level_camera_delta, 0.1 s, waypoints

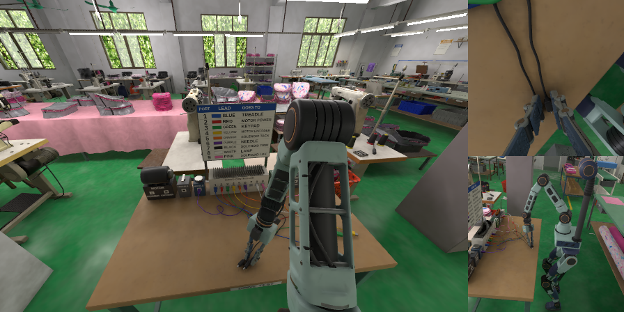R 71 695 321, -23 94 -25, 74 1 -68, 20. Base. Head -6 32. Camera 723, 0 53 85, 100 0 0

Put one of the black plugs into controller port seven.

R495500494500501500500 B500500500 E500499
